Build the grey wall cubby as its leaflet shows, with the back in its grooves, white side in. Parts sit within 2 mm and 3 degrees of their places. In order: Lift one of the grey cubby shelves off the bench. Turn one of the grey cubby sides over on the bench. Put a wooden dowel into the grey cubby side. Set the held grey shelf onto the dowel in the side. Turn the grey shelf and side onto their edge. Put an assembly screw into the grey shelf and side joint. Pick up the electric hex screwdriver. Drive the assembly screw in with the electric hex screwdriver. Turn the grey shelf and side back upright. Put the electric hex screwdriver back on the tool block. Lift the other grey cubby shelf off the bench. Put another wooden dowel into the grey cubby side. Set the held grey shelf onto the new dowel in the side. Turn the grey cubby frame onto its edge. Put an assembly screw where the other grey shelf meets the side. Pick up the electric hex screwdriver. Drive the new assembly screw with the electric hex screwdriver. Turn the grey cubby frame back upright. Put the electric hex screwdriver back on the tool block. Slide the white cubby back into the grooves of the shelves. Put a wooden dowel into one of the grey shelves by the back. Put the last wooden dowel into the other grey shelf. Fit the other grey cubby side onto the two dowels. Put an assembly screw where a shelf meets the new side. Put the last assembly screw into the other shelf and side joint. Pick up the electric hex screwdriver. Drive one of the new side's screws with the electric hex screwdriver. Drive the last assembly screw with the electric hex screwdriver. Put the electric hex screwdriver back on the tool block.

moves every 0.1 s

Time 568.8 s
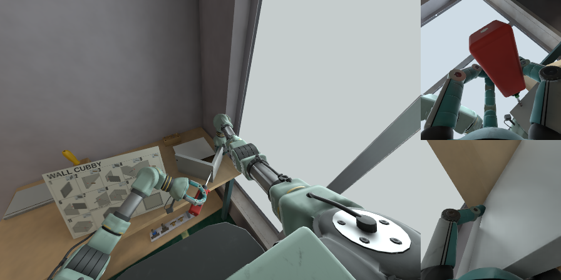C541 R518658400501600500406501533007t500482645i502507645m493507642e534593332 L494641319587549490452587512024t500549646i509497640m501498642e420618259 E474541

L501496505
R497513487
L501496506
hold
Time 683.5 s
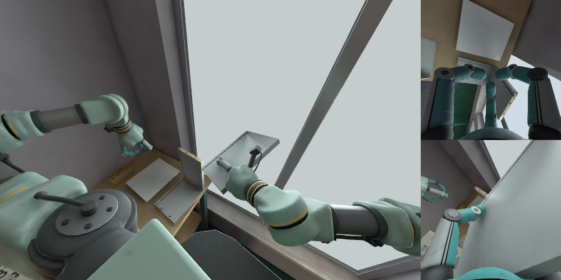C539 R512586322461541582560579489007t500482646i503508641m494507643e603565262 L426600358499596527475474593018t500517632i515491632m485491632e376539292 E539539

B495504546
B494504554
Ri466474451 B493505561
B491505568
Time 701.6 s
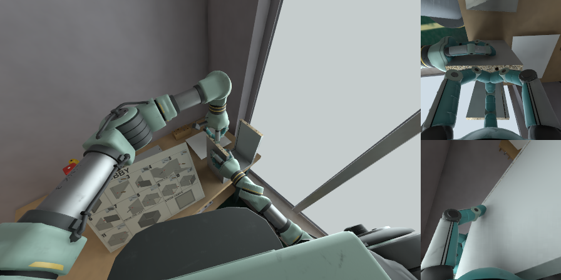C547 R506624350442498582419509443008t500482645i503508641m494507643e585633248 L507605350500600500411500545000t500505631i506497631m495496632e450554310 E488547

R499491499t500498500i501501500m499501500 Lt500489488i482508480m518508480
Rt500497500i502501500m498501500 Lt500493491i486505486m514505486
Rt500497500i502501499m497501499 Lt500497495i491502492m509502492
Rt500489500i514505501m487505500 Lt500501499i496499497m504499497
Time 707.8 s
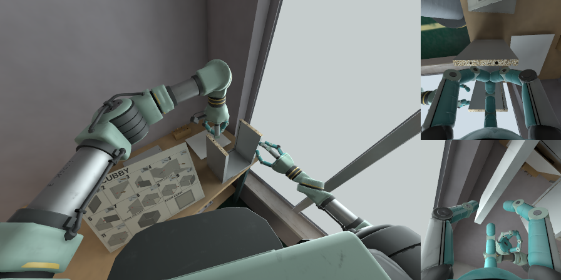C547 R563622354444499583417500444049t500467647i529517646m472516646e621609241 L507597350500600500411500545000t500506633i507495633m493495632e449549310 E488547

R494500508t500505499i497498500m503498500
R488501516m504498500
R482501524499500500500i497498500
R478500530t500503499i497498499m503498499
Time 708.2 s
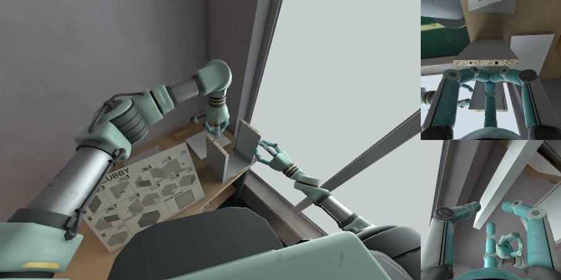C547 R560623358444499583417500444042t500472646i526515646m475515646e619610245 L506597350500600500411500545000t500506633i507495633m493495632e449549311 E488547

R475499534t500512496i486492494m514491494
R474499536t500502499i496498499m504497499
R474499535t500509497i488493496m512493495
R476498532t500493503i506504504m493504504
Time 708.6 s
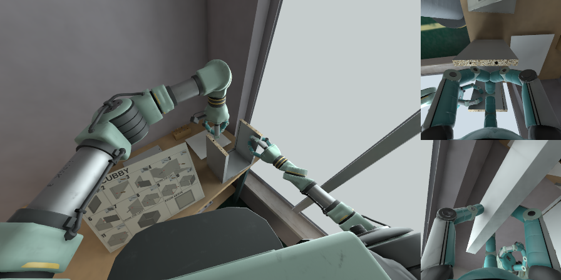C547 R553624369444499583417499444026t500478644i518510644m483510644e615613256 L506597350500600500411500545000t500506633i507495633m493495632e449549310 E488547

R480498528m493504503
R484497521t500492503m489506504
R489498514t500497501i504502501m495503501
Rm498501500
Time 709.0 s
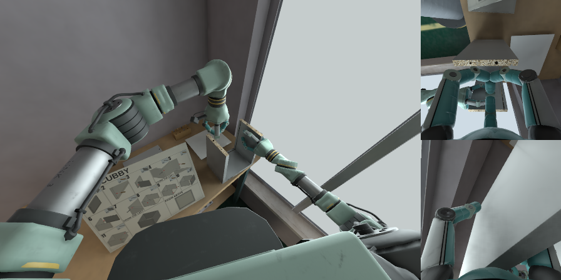C547 R548623377444500583417499444040t500472647i524514647m476514647e611614264 L507597350500600500411500545000t500506633i507495633m493495632e449549310 E488547

hold
hold
hold
hold
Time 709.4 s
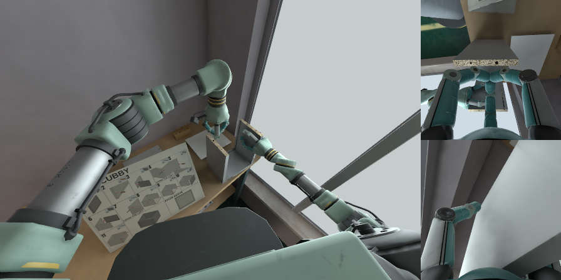C547 R547623377444500583417499444040t500471647i524514647m476514646e611614266 L507597350500600500411500545000t500506633i507495633m493495632e449549310 E488547

Rt500505500i496498500m503498500
Rt500506500m504498500
Rt500506500i496498500m504498500
Rt500506500i496497500m504498500
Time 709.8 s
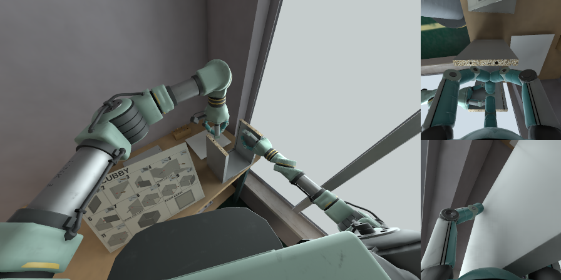C547 R547623377444500583417499444031t500477647i521512647m479512646e611614265 L507597350500600500411500545000t500506633i507495633m493495632e449549310 E488547

Rt500506500i496497500m504498500
Rt500506500i496497500m504498500
Rt500500499i495498500m504498500
R498498499i495498500m504497500
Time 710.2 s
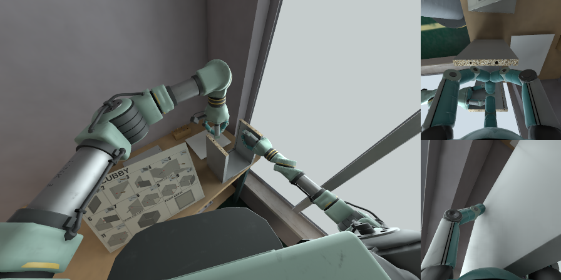C547 R547623377444500583417499444023t500480647i516510647m483510647e611614265 L506597350500600500411500545000t500506633i507495633m493495632e449549310 E488547

Ri500500499m504497500
Rm504497500
Ri502501500m504497500
Rm505497500
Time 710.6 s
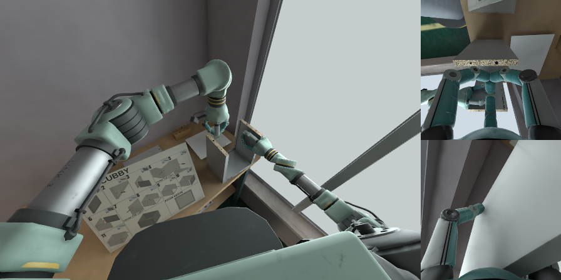C547 R547623377444500583417499444022t500478647i517510646m486508647e611614266 L506597350500600500411500545000t500506633i507495633m493495632e449549310 E488547

Rm505497500
Rm506496499
Rm506495499
Rm507495499
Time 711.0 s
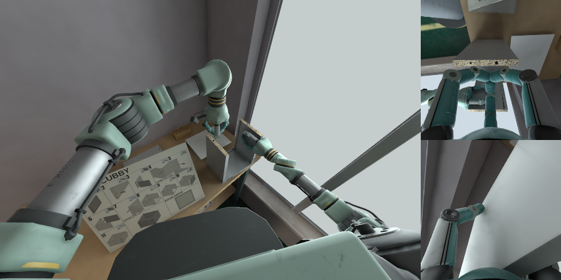C547 R547623377444500583417499444020t500478647i517510647m490508648e611614266 L506597350500600500411500545000t500506633i507495633m493495632e449549310 E488547

Rm507494499
Rt500517492i479488487m522485483
Rt500533479i462478467m537476459
Rt500543466i456474448m542472436
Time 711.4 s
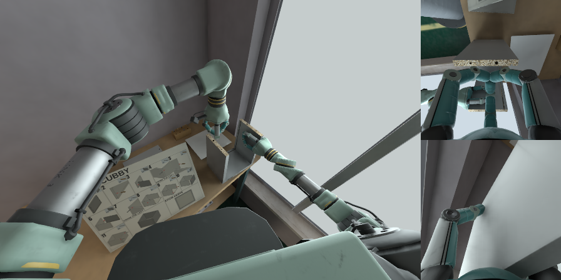C547 R547623378444500583417499444008t500480646i508506643m498506646e611614266 L507597350500600500411500545000t500506633i507495633m493495632e449549310 E488547

Ri462477454m538473443
Ri463476455m538473444
Rt500541468
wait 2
R499496499497500497500 L498496498503502501500
R498492500494500495500 L497492497506505503500
R497487501489500492500 L494485498512510506500
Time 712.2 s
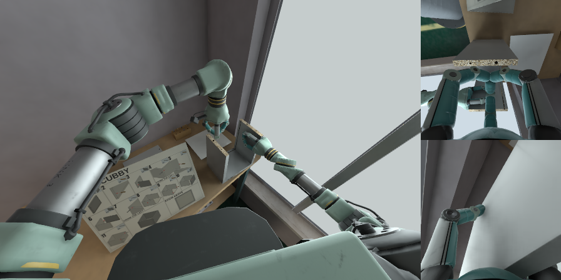C547 R547623378444502583417499444007t500481645i507507642m498506645e612612266 L506597350499600502411499546000t500506633i507495633m493495632e448548310 E488547

R496482503484499489500m538472445 L491479498517514510500
R495482503480499486500m538473443 L487474499521517513500
R495484503477498483500e531418553 L485471499524519515500
R496491503476499482500e520420553 L484469498525520516500
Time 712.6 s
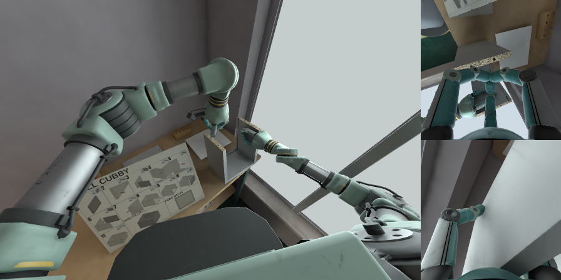C547 R545619379445521581417499444007t500481645i507506642m499506645e621596277 L503591350490597521421479557000t500506633i507495633m493495632e445543310 E488547

R497495504475499482500 L483469497525519518500
R495500505475499482500 L484468494524517519500t500496498m503503498
R494502506476498483500 L484469492523513519500
R494503504480498485500 L487472492518509517500t500497498e499475496
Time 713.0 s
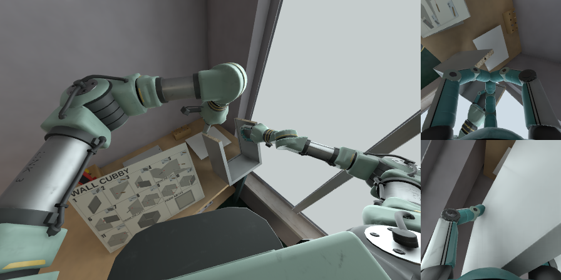C547 R544621382451548572417499444007t500481645i507506642m498506645e623578291 L498582351479585548439450562000t500506633i507495633m493495633e441535309 E488547

R494501503484498488500 L489478492514505513500m503502498e502481497
L493485494
L496491496504501504500
L498496497
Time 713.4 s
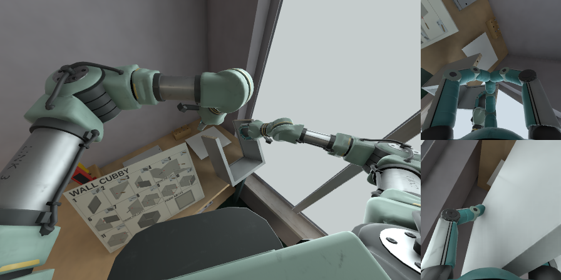C547 R543622383455561565418500443007t500481645i507506642m498506645e620572297 L496576350473576559448437558000t500506633i507495633m493495633e442529308 E488547

R498497498497499498500
hold
hold
hold
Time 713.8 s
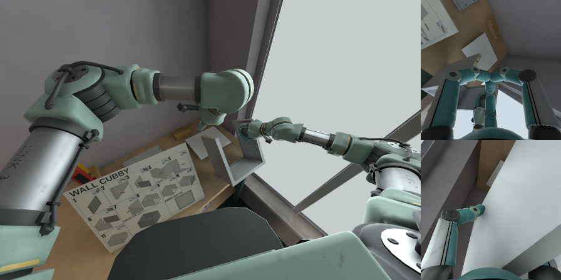C547 R543622383455562564418500443007t500481645i507506642m498506645e620572297 L495576349472576559448437557000t500506633i507495633m493495633e442529308 E488547

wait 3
R499497496
R499497495
hold
hold
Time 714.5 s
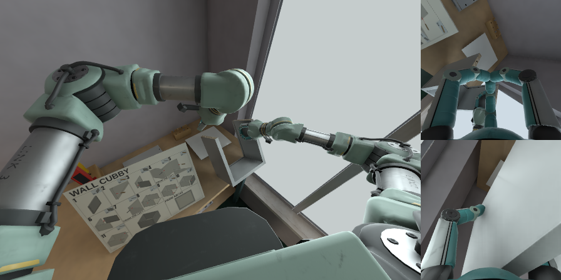C547 R543622382455562565418500443007t500481645i507506642m498506645e620572297 L495576349472576559448437557000t500506633i507495633m493495633e442529308 E488547

hold
L499498498
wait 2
R498499498496499498500
R497500500493499496500
R495503502488498494500 Lm502502498
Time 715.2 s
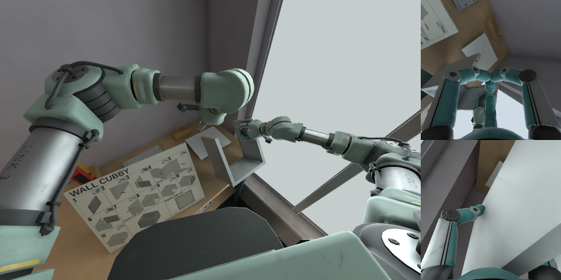C547 R542622383456564563418500443007t500481645i507506642m498506645e620572298 L495576350472576559448437557000t500506633i507495633m493495633e442529308 E488547

R494506504483498491500
R491508506480498489500
R490510508479498488500
R491508507482499489500 Lt500498498
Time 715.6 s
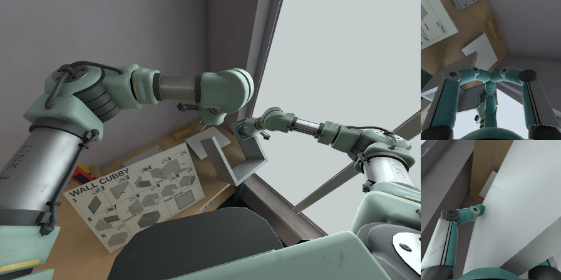C547 R540627385462578550419497442007t500481645i508506642m499506645e614569305 L495576350472576559448437557000t500506633i507495633m493495633e442529308 E488547

R493506505486499491500
R495502502490499494500
hold
Lt500497498
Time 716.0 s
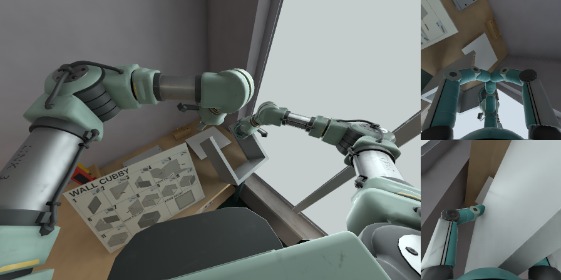C547 R539629386466584542419497442007t500481645i508506642m499506645e608568310 L496576349472576559448437557000t500506633i507495633m493495632e442529308 E488547

hold
R500496497498500499500
hold
hold
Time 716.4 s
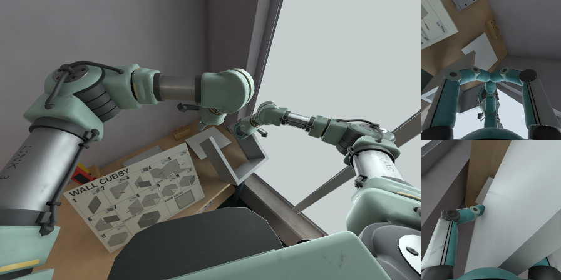C547 R539629386467584543419497442007t500481645i508506642m499506645e608567311 L496576349472576559448437557000t500506633i507495633m493495632e442529308 E488547

R500496497497500499500
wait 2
R499496498
Rm538473442
R499497498497499499500
R498498499495500498500
R497501501492501497500
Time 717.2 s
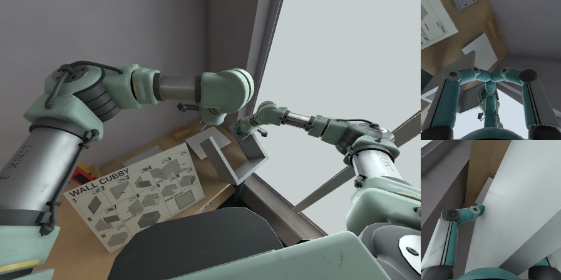C547 R539629386467585542419497442007t500481645i508506642m499506645e607567311 L496576349472576559448437557000t500506633i507495633m493495632e442529308 E488547

R494506504488502495500
R492512508484503493500
R489517511481503490500
R487521513479502488500
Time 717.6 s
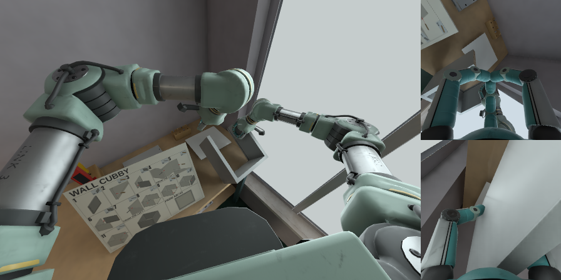C547 R538632388471589535417495444007t500481645i508506642m499506645e599567316 L495576349472576559448437557000t500506633i507495633m493495632e442529308 E488547

R487522513479501487500
R487521512480501487500
R489517509483500489500
R492512506487500492500
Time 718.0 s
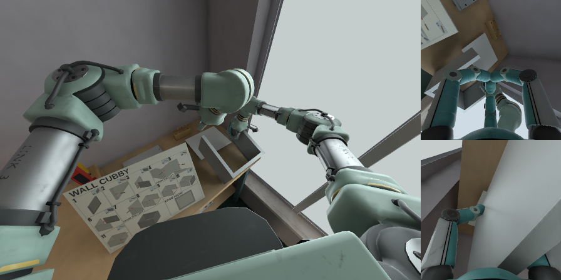C547 R534641393485598515415495447007t500481645i508506642m499506645e581568325 L496576349472576559448437557000t500506633i507495633m493495632e442529307 E488547

R495505502491500495500
Rt500540469m538473443
hold
Lm503502498
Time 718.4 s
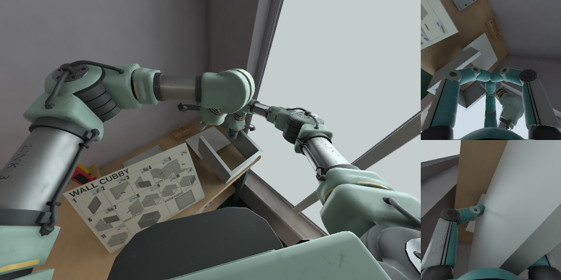C547 R534644394489599510415496447007t500481645i508506642m499506645e573569327 L496576349472576559448437557000t500506633i507495633m493495632e442529307 E488547

hold
hold
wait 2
R500495496497501500500
R500494496
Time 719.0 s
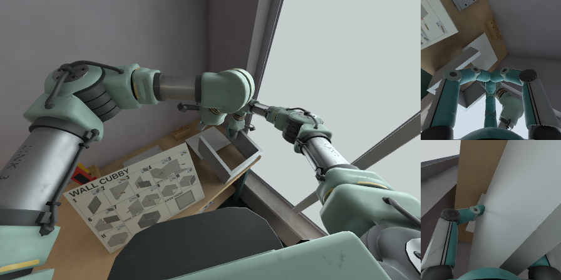C547 R533644394489599510415496447007t500481645i508506642m499506645e573569327 L496576349472576559448437557000t500506633i507495633m493495632e442529308 E488547

hold
R500494496497500500500
Rm538473442
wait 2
R501497494496501500500
R504499491
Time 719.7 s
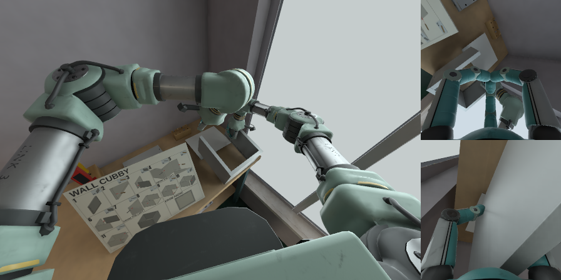C547 R533643394489599509415495447007t500481645i508506642m499506645e573569327 L496576349472576559448437557000t500506633i507495633m493495632e442529308 E488547

R508503486495502500500
R511506482494502500500
R514508478494502500500
R515507476494502500500
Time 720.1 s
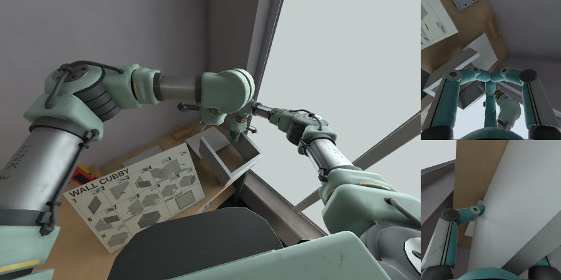C547 R536646390488599506414493449007t500481645i508506642m499506645e577570325 L496576349472576559448437557000t500506633i507495633m493495632e442529308 E488547

R513505478t500540470m538473443
R511502482
R506500488e507500498
Re503499500
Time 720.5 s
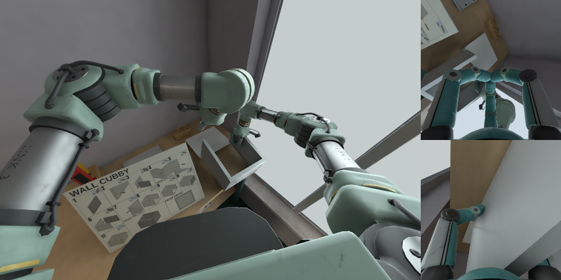C547 R539648385488599504413492451007t500481645i508506642m499506645e582571323 L496576349472576559448437557000t500506633i507495633m493495632e442529308 E488547

Re499499501
Re497499502
R500497497499499499500e496498501
Re497498502
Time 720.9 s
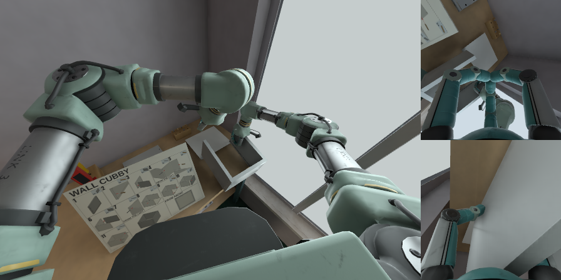C547 R540648384488599504414492450007t500481645i508506642m499506645e583571323 L496576349472576559448437557000t500506633i507495633m493495632e442529308 E488547

hold
hold
R499495499
hold
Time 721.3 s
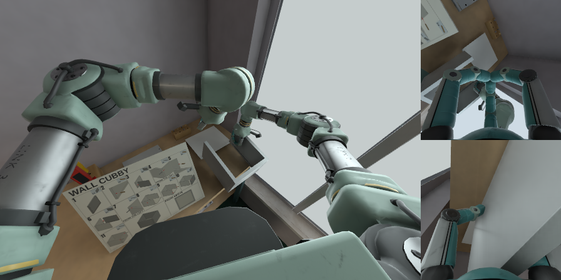C547 R540648384489599504414492450007t500481645i508506642m499506645e583570323 L496575349472576559448437557000t500506633i507495633m493495632e442529308 E488547

R499496498499500499500
hold
hold
R500496498
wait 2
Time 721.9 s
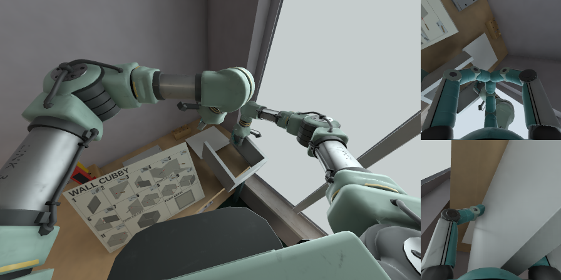C547 R540648384489599505414493450007t500481645i508506642m499506645e583570323 L496575349472576559448437557000t500506633i507495633m493495632e442529308 E488547

R500497497498500499500
R502500495497500498500
R503504494495500496500
R504509493493499494500t500540471m538473442
R501512496491499492500m538473443
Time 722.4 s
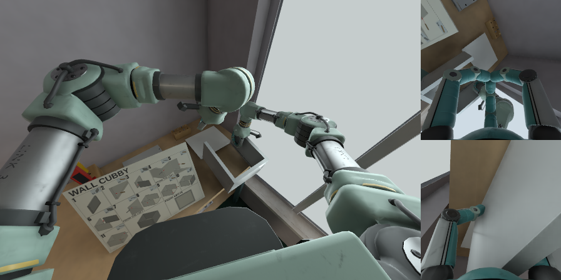C547 R541650383492600501414493450007t500481645i508506642m499506645e582571324 L496575349472576559448437557000t500506633i507495633m493495632e442529308 E488547

R499513499489499491500
R496511501490499492500
R497509501491499493500
R498505499
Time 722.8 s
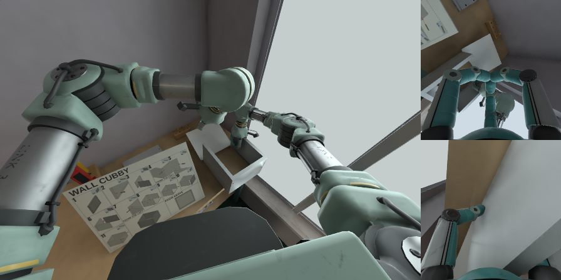C547 R541654384498600492414494450007t500481645i508506642m499506645e570573327 L496575349472576559448437557000t500506633i507495633m493495632e442529308 E488547

hold
hold
hold
hold
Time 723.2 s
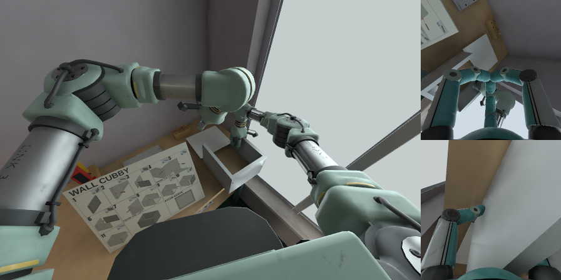C547 R541655385500599490414495450007t500481645i508506642m499506645e566574327 L496575349472576559448436557000t500506633i507495633m493495632e442529308 E488547

hold
R500500497501500499500t500532480i468480469m533476460
R500499497t500512495i487492492m514490490
Rt500499500i501500500m499500500
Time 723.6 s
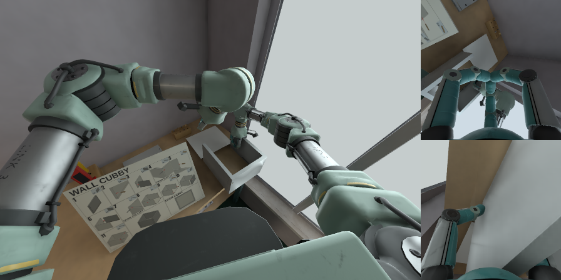C547 R541655385500600491414495450008t500480646i508507643m498507646e567574327 L496575350472576559448437557000t500506633i507495633m493495632e443529308 E488547

Rt500498500i501501500m498501500
Rt500497500i502501500m498501499
Rt500497500i503501500m497501499
Rt500487500i513505502m480508499
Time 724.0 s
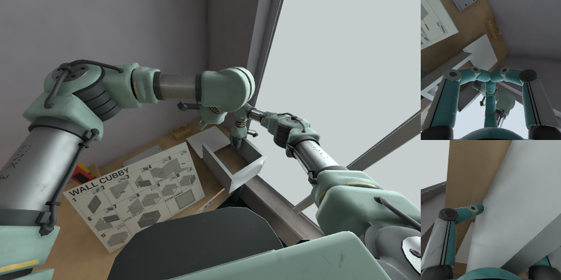C547 R541654385500600491414495450015t500477646i510509643m495509646e566574327 L496575350472576559448437557000t500506633i507495633m493495632e443529308 E488547

Rt500486501i518508503m472511499
Rt500491501i516507503m473509500
Rt500499501m487504501
Rt500502500m498500501
